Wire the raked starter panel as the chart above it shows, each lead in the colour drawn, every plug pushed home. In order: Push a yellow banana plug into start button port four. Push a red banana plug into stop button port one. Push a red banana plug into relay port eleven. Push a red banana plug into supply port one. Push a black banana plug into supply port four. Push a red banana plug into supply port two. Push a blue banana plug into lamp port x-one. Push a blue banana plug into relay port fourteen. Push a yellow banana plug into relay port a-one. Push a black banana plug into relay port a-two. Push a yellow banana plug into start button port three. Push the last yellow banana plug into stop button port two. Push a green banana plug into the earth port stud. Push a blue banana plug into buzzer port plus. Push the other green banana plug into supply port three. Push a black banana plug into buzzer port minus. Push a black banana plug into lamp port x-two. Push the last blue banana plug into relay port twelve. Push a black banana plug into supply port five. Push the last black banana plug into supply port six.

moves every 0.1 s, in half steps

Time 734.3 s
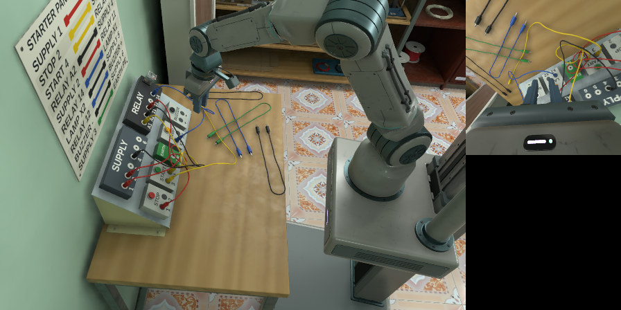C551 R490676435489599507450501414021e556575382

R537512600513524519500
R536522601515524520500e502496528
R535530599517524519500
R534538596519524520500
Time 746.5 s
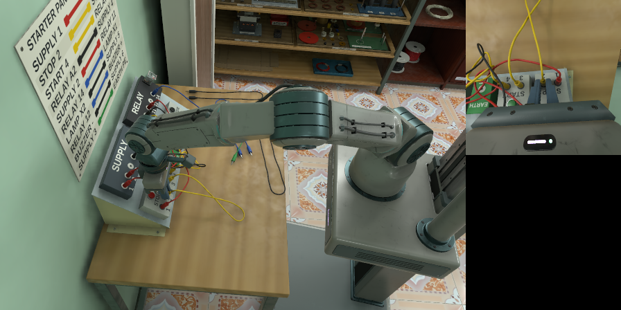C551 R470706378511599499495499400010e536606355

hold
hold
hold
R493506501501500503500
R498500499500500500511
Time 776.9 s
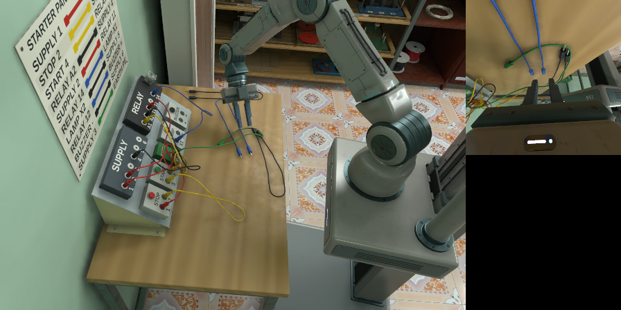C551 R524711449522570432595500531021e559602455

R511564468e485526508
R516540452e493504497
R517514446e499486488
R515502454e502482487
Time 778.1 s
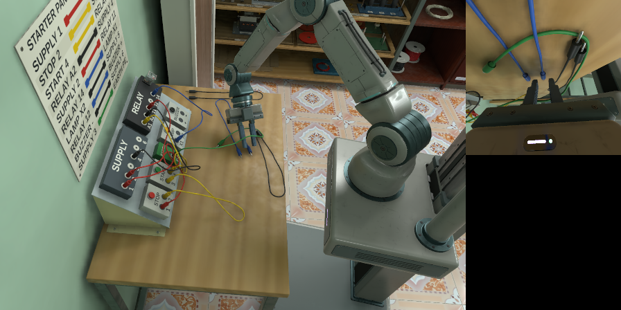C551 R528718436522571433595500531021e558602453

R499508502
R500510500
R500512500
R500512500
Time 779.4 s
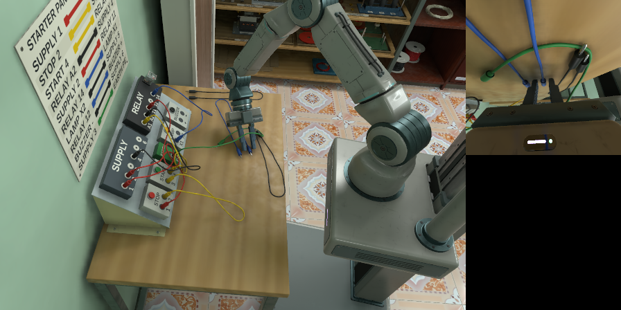C551 R528722436522570432595500531021e557605455

hold
R500500500500500500479
hold
hold
hold
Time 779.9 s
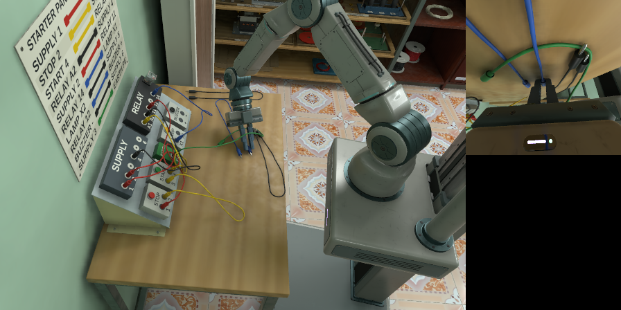C551 R528722436522570432595500531010e557605455

R497492512
R490476531
R484460552502502501500
R478448569
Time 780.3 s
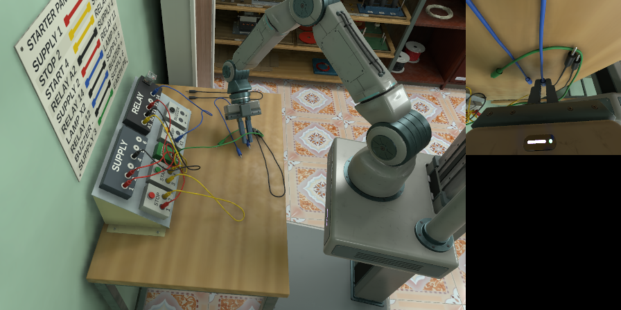C551 R526717442521571433595500530010e558604455

R472436564508512502500
R466422544518528504500
R464416520526542506500
R463422509531550504500
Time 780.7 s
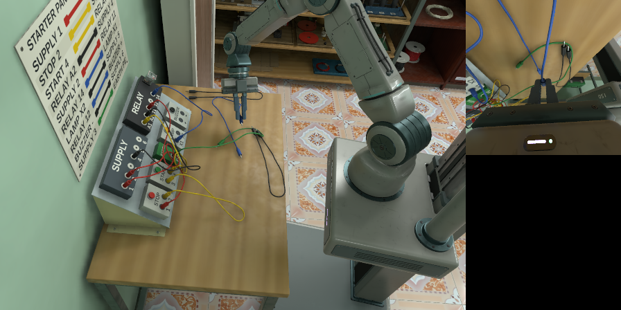C551 R519701452507579439599500512010e565593450

R457432506533552500500
R454440504535554497500
R452448504534554494500
R450458503531554491500
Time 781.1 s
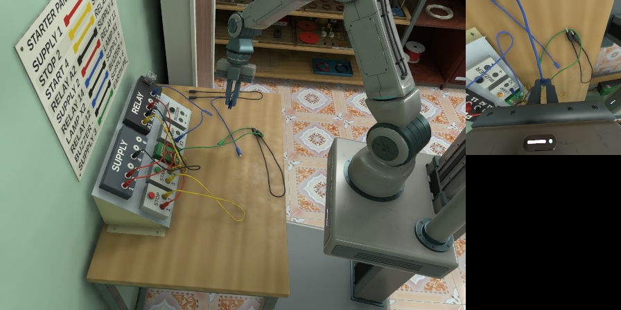C551 R510688453489592462596500472010e570577434

R449468504528554489500
R447478504527556486500
R448484502523558484500
R449492500521558484500e450510443
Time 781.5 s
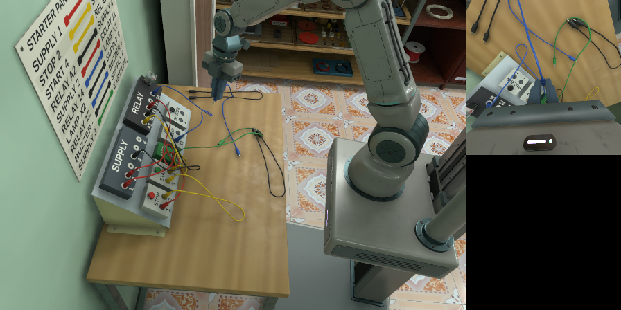C551 R498683453488598486576500436010e565574421

R453500502518558482500
R453502500514558480500
R456504499512560479500
R459508498509560482500
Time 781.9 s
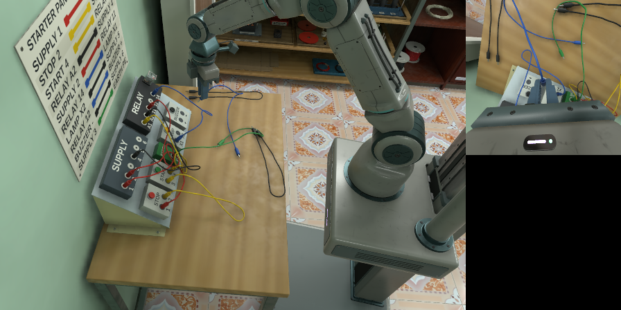C551 R489683453500600500542500409010e552580411

R461514494505562485500
R464518496502562486500
R466532497501550489500
R470552499500528496500
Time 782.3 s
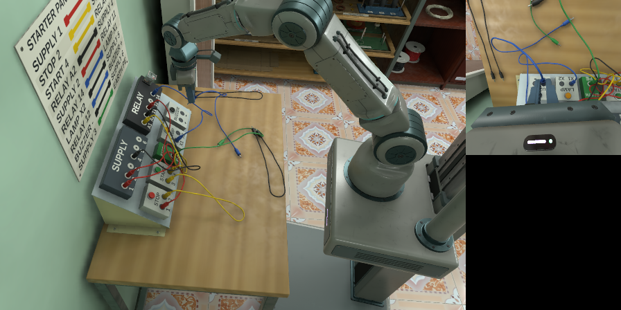C551 R480688452512599501501500400010e540591409

R475558501500512500500
R483548503
R491530500
R496512498
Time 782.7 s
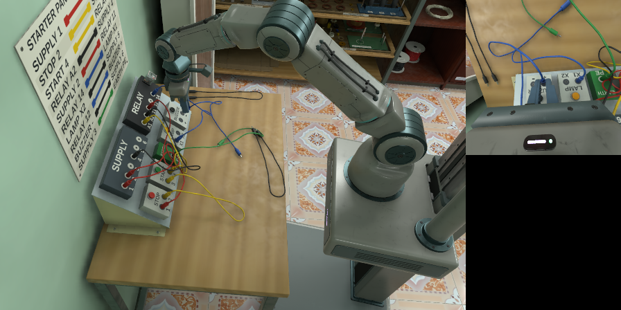C551 R476698453512599500495500400010e535598411

hold
R500500500
hold
R500502500
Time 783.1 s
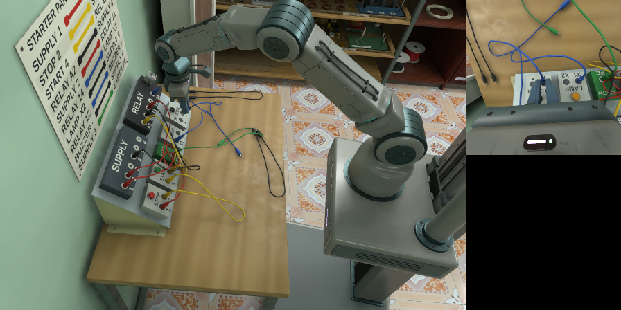C551 R476698453512599500495500400010e535598411

R500506500
R503510499
R503512499
R503510499
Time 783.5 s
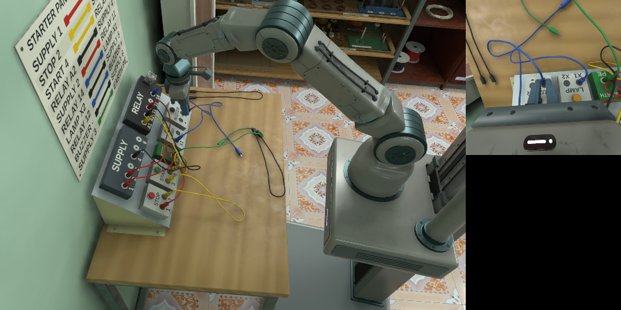C551 R477700452512599500495500400010e534599411

R500510500
R497510501
R496510500
R496510500
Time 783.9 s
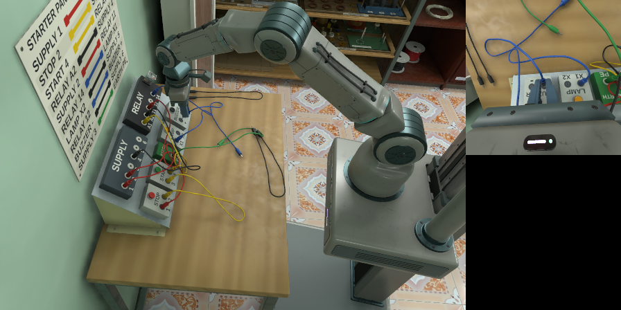C551 R476702452512599500495500400010e534600411

R493510501
R493508501
R493508501
R493508501
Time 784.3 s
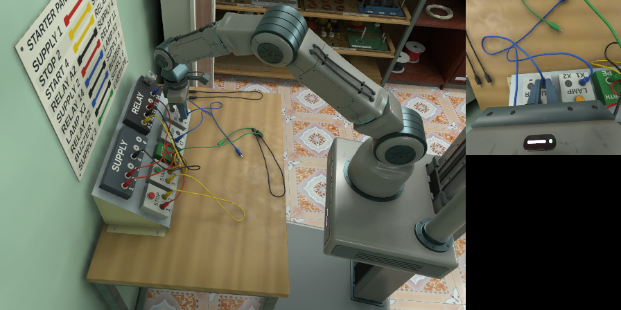C551 R475704452512599500495500400010e532602412

R493510501
R491510500
R491510500
R490512502
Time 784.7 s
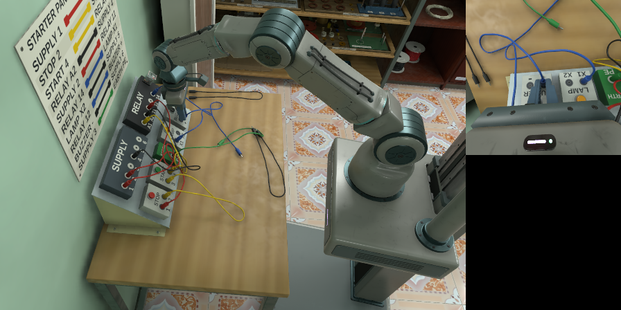C551 R474706452512599500495500400010e531604412

R488514501
R490514502
hold
hold
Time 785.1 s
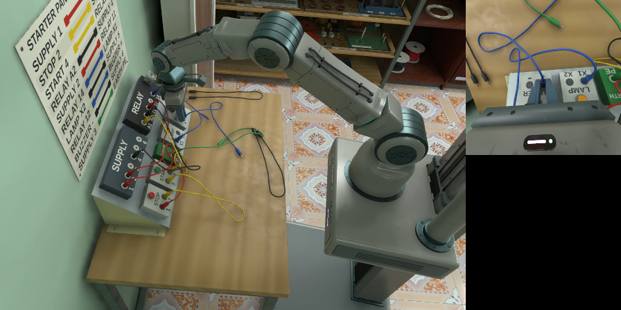C551 R473706452513599499495500400010e531605412

hold
hold
R496506500
R499500502500500500511
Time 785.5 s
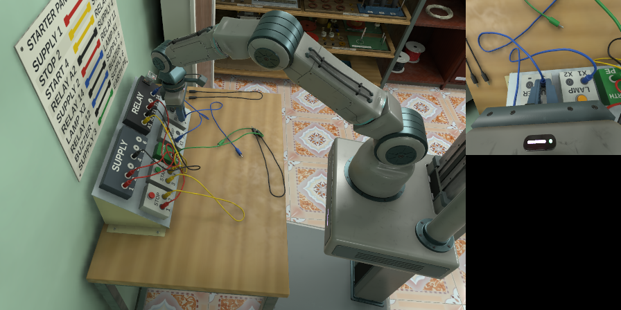C551 R473706452513599499495500400010e531605412

R500500500
hold
hold
R500494500
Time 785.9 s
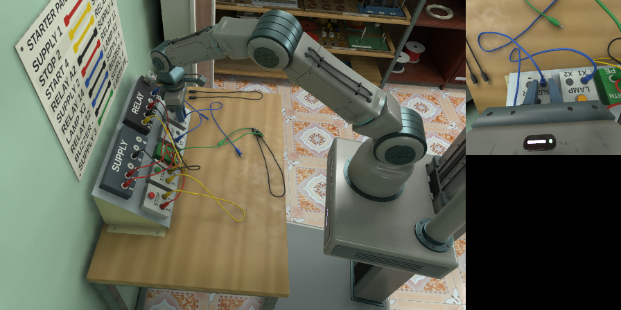C551 R473706452513599499495500400021e531605412

R502474501
R506448501
R509420500e523460484
R510404498
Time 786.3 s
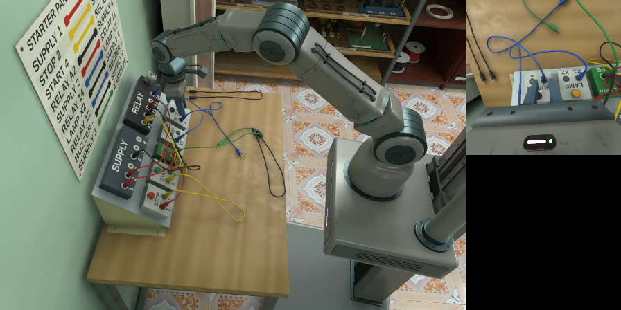C551 R474696453512599499495500400021e534599411

R512398497500498500500
R518404500501490503500
R531436495498472513500
R545468490498456523500
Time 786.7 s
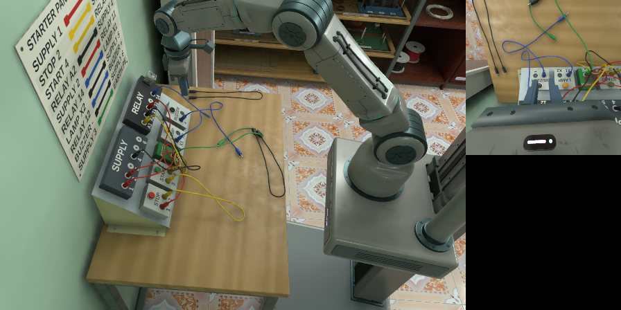C551 R478677452508600500505500400021e543587408

R554490488493450532500
R555498487490452535500
R554510484486454538500
R553522481483456541500
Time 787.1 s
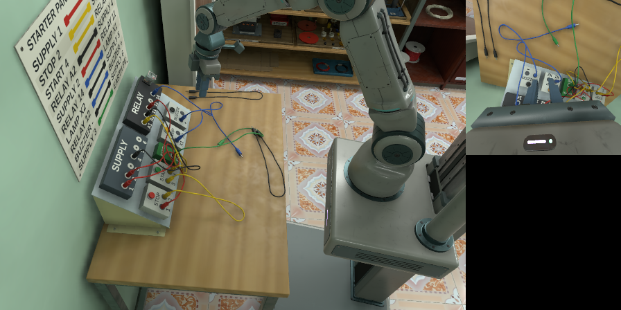C551 R490677449483598492540499409021e563573412

R553542481477458540500
R551562482475460539500
R542580482472462535500
R537588482472466531500e501554609
